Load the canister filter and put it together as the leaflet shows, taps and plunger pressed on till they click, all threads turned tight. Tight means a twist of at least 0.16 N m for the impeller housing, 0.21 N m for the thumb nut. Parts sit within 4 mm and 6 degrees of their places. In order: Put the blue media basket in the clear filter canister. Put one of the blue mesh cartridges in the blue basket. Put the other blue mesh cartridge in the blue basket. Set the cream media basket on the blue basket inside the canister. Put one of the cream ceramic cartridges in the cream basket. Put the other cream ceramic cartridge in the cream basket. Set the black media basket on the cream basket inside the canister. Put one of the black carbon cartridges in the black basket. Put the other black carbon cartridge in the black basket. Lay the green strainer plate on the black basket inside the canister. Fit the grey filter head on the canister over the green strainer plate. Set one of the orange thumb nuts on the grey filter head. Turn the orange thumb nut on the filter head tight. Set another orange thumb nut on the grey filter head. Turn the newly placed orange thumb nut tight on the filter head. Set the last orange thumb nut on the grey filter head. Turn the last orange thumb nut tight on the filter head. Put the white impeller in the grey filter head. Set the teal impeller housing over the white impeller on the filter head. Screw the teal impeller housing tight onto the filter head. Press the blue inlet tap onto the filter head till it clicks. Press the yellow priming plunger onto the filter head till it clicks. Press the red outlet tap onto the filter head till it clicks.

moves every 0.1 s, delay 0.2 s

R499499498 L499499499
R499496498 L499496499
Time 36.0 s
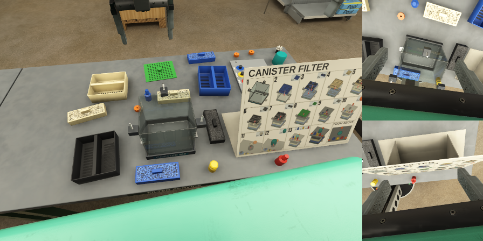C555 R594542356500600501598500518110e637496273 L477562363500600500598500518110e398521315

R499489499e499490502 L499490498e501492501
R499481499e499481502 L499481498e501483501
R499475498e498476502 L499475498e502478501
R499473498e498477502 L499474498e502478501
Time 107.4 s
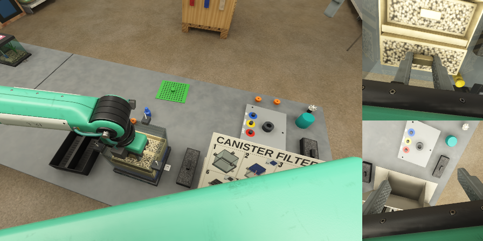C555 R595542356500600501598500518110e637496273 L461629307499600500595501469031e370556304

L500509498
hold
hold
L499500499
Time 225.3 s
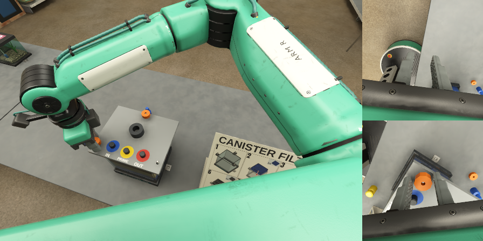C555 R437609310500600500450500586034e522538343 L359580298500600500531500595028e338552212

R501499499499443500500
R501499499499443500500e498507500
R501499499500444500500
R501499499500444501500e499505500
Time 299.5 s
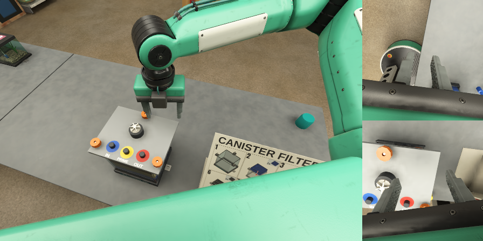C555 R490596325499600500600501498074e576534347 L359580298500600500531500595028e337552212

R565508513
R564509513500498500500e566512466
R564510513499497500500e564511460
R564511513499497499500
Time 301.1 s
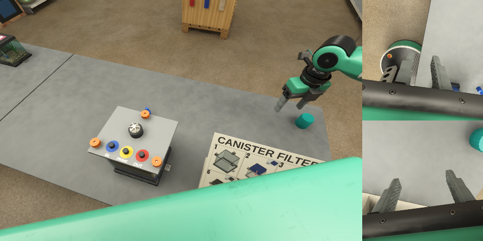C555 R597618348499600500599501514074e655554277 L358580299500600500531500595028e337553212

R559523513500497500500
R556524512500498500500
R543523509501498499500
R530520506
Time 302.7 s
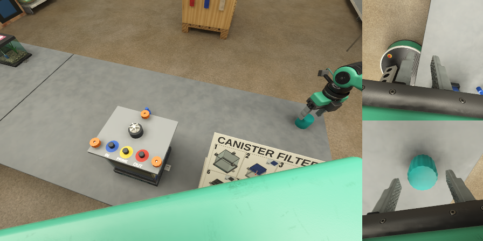C555 R633644356500600500598500519074e656555272 L358581299500600500531500595028e337553212

R500511499
hold
R500499499
hold
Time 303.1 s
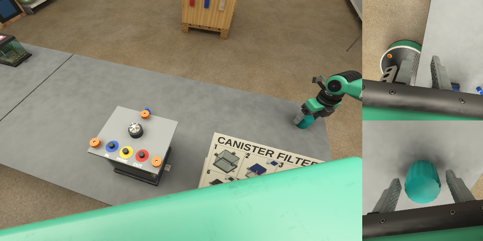C555 R633651356500600500598500519074e655556275 L358580299500600500531500595028e337553212

hold
hold
R499499499
hold
R499499499
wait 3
R500499499500500500475
hold
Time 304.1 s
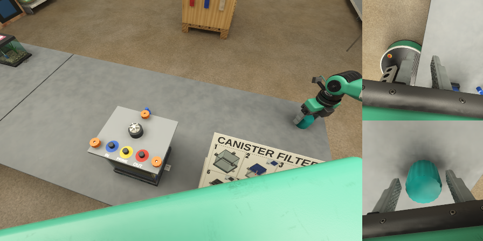C555 R633651356500600500598500519074e655556275 L358581299500600500531500595028e337553212

hold
hold
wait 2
R496484498500497500500
R489469497500492500500
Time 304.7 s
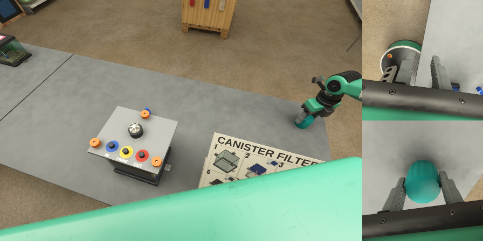C555 R633651356500600500598500519053e655556275 L358580299500600500531500595028e337553212

R473462493500480500500
R456462489500467501500
R447466487500459501500
R443469486500456501500
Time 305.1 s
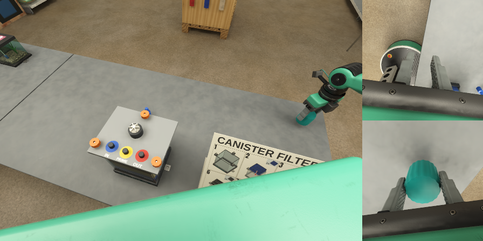C555 R627641355500600500594500533052e656554272 L358580299500600500531500595028e336553212

R441472486500455500500
R440473485500454500500
R439474485500453501500
R440475485499453501500e490499534
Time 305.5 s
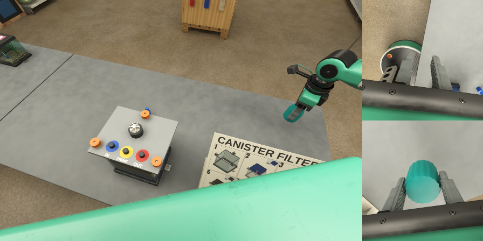C555 R603627349500600501556500583053e656554274 L358581299500600500531500595028e337552212

R439476485499453501500e486497541
R439477485500453501500e481496545
R440478485500454500500e476497549
R440479485500454500500e470495551
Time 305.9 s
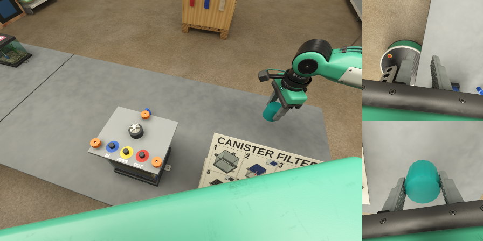C555 R577617343500600500489500599053e651554288 L358581299500600500531500595028e337553212

R439479485500453501500e463493554
R440480485500453501500e458490553
R441480485500454501500
R441481485500454501500
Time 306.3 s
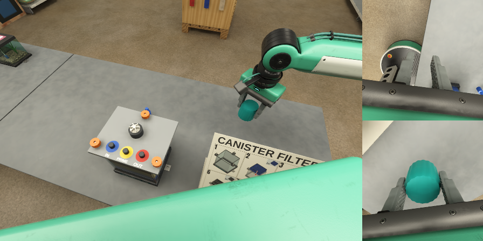C555 R550607337500600501427500568053e639552310 L358581298500600500531500595028e337553212

R440482485499453501500
R441482485499454500500e437489542
R439482485500453501500e434488537
R440484485500454501500e433489530
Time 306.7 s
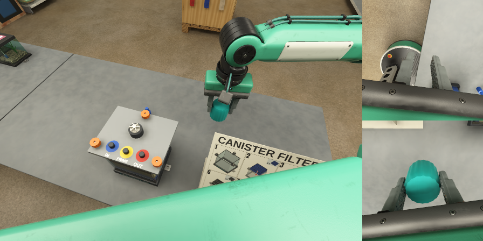C555 R525599331500600500400500506053e617547332 L358580298500600500531500595028e337553212

R441485485500454501500e432492524
R441486485500453501500e432496519
R441488485500453501500e431497513
R443491486500455501500e435498508
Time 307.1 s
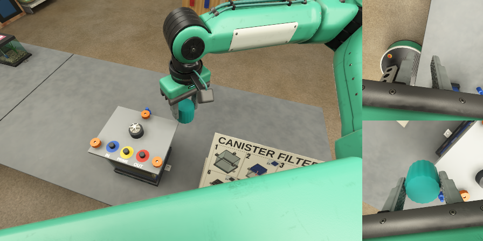C555 R498593325501600500420501440053e588542346 L358581298500600500531500595028e337553211

R454497488500464501500e449502504
R468503491500474501500e463504501
R485503496500486501500
hold
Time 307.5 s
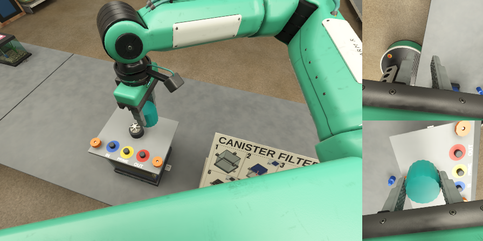C555 R474589320501600500472500404053e562541350 L359581298500600500531500595028e338553212

hold
R502500499
hold
hold
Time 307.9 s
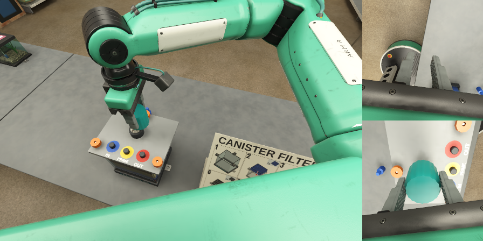C555 R470590319500600500484500401052e557542350 L359581298500600500531500595028e337552212

hold
hold
hold
hold
hold
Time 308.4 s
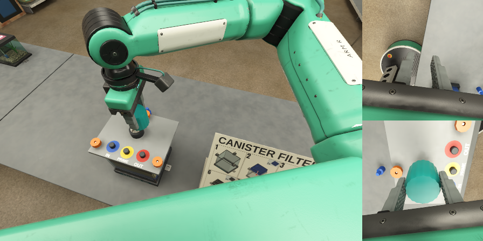C555 R470590319500600500484500401052e557542350 L359581298500600500531500595028e337553212

R502499499
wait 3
R497502500
R489508501
R487512501
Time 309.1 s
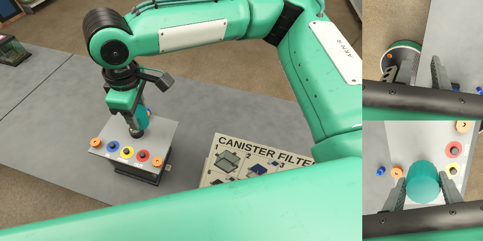C555 R470591319500600500484500401052e557542350 L359581298500600500531500595028e337553212

R491513500
R497512500
R500511499
R501510499
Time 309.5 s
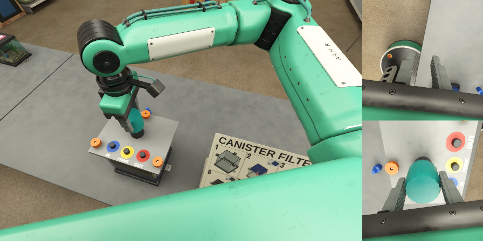C555 R465596320500600500484500401052e553545350 L359581298500600500531500595028e338553212

R501509499
R501507499
hold
hold
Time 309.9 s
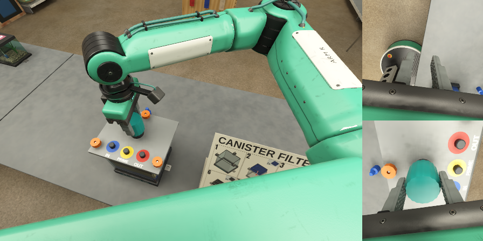C555 R465601320500600500484500401052e553548350 L359581298500600500531500595028e337553212

hold
R501503499
R501508499
R501508499
R502506499500504500500
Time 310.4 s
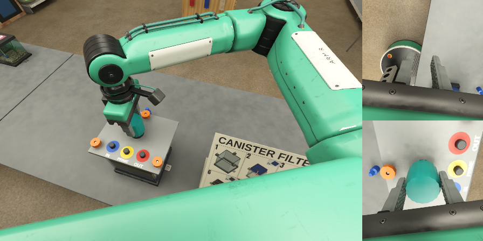C555 R465602320500600500484500401052e553549351 L359581298500600500531500595028e337553212

R502502499500523500500
R501501499500545500500
R501501499500555500500e500497500
R501501500500557500500
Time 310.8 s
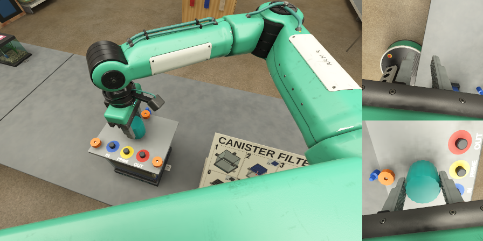C555 R465604320500600500470500405053e552551351 L359581298500600500531500595028e337553212

R501501500501559500500
R501501500501558500500
R501501500500558499500
R501501500500558499500e499496500
